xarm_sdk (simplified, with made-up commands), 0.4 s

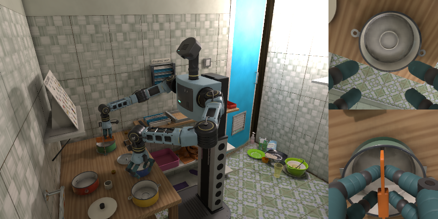R 577 -345 101, 0 0 -100, 25 97 0, 0, tips 19 -8 130, 19 6 131, -19 12 130, -19 -12 131. L 505 250 170, 0 0 -100, -93 -36 0, 51, tips 19 34 117, 19 -33 117, -19 -33 117, -19 34 117. Base. Camera 701 1034 817, -36 -86 -37, -91 41 -5
right.set_servo_cartesian([577.2, -345.4, 101.0, 179.9, 0.1, 165.3])
right.set_gripper_position(0)
right.move_thumb(18.5, -7.8, 130.3)
right.move_index(18.6, 6.4, 130.8)
right.move_middle(-18.6, 12.0, 130.3)
right.move_ring(-18.6, -12.4, 130.7)
left.set_servo_cartesian([504.9, 249.6, 170.4, 180.0, -0.2, -68.7])
left.set_gripper_position(389)
left.move_thumb(18.6, 34.0, 117.1)
left.move_index(18.6, -33.4, 116.5)
left.move_middle(-18.6, -33.4, 116.9)
left.move_ring(-18.6, 33.7, 117.0)
base.move(0.0, 0.0, 0.0)

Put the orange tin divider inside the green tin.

right.set_servo_cartesian([577.5, -344.3, 89.6, 179.7, 0.5, 164.8])
right.move_thumb(18.5, 5.4, 123.9)
right.move_index(18.6, -15.8, 118.4)
right.move_middle(-18.6, -9.3, 119.6)
right.move_ring(-18.6, 9.5, 119.9)
left.set_servo_cartesian([504.8, 249.6, 170.3, 180.0, -0.2, -68.7])
left.set_gripper_position(394)
left.move_thumb(18.6, 34.3, 116.9)
left.move_index(18.6, -33.9, 116.6)
left.move_middle(-18.6, -33.3, 117.3)
left.move_ring(-18.6, 33.6, 117.0)
